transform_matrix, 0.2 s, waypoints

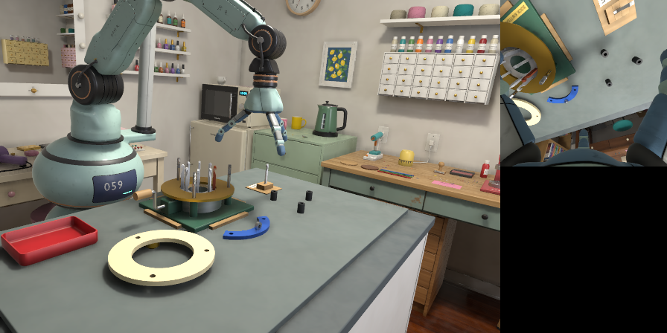R 529 138 164, 1 1 -100, 85 52 2, 142, tips 0 -109 127, 93 54 130, -94 55 130. Base. Camera 1036 -553 334, -59 76 -25, 78 63 7
matrix: -0.521 0.853 0.014 0.529 0.853 0.521 0.009 0.138 0.000 0.016 -1.000 0.164; gripper: 0.142; thumb: 0.000 -0.109 0.127; index: 0.093 0.054 0.130; middle: -0.094 0.055 0.130
base: 0.000 0.000 0.000

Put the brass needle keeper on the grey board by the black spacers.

matrix: -0.655 0.756 0.009 0.505 0.756 0.655 0.003 0.095 -0.004 0.009 -1.000 0.170; thumb: 0.000 -0.109 0.128; index: 0.095 0.055 0.128; middle: -0.095 0.055 0.128
